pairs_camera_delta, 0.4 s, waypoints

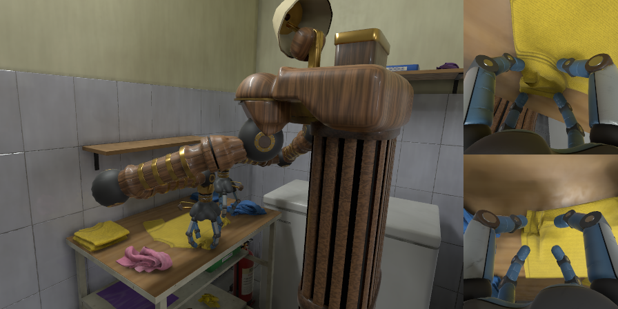R -48 287 1383, -3 98 17, -99 0 -16, 72, tips 0 -46 179, 46 0 179, 0 45 179, -45 0 179. L -115 370 1174, -2 99 17, -66 -14 74, 84, tips 0 52 179, 51 0 179, 0 -52 179, -52 0 179. Base. Camera 592, 3 -98 -17

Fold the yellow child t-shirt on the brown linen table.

R: position x=+0 y=+0 z=+0 grip=+1 thumb thumb_x=+0 thumb_y=+0 thumb_z=+0 index index_x=+0 index_y=+0 index_z=+0 middle middle_x=+0 middle_y=+0 middle_z=+0 ring ring_x=+0 ring_y=+0 ring_z=+0 | L: position x=+0 y=+5 z=+1 thumb thumb_x=+0 thumb_y=+0 thumb_z=+0 index index_x=+0 index_y=+0 index_z=+0 middle middle_x=+0 middle_y=+1 middle_z=+0 ring ring_x=+0 ring_y=+0 ring_z=+0 | base forward=+0 left=+0 turn_left=+0.0
